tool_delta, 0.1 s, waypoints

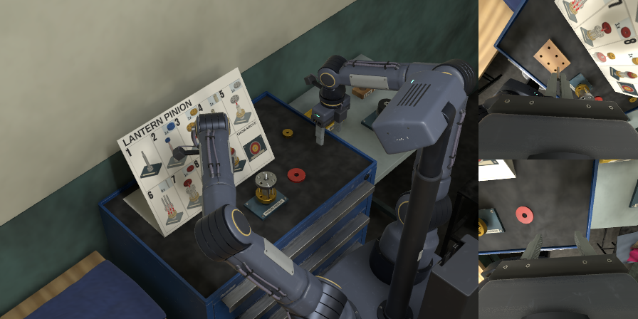R 210 1382 1428, 0 100 0, 72 0 69, 65. L -96 1333 1175, 0 100 0, 7 0 100, 6. Base. Camera 1504, -2 72 69, 100 3 0

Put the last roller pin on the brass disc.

R500501500500500498500 L464535489500500491494 B500501500
